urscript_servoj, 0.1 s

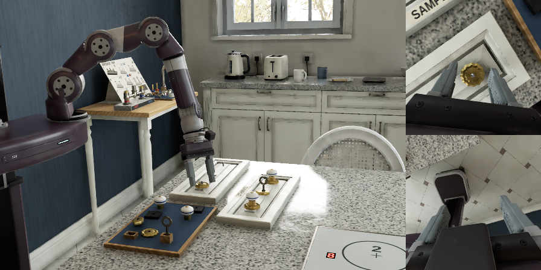R joints 30 0 4 131 0 46 -30, 289 -318 286, 0 0 -100, 0 -100 0, 94. L joints 39 46 19 100 67 21 42, 419 380 40, 29 -20 -94, -57 -82 0, 56. Torso joints 784. Base. Camera 1188 -900 551, -50 84 -24, 86 50 -3
servoj([0.5195, -0.0063, 0.0662, 2.2779, 0.0000, 0.8041, -0.5197]) # right
rq_move(0) # right
servoj([0.6728, 0.8013, 0.3340, 1.7470, 1.1707, 0.3701, 0.7377]) # left
rq_move(103) # left
set_torso([0.784])
set_base([0.000, 0.000, 0.0000])

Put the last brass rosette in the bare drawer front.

servoj([0.5206, -0.0061, 0.0663, 2.2779, 0.0003, 0.8037, -0.5210]) # right
servoj([0.6645, 0.7399, 0.2923, 1.8109, 1.0827, 0.3805, 0.7931]) # left
set_base([0.000, 0.000, -0.0005])
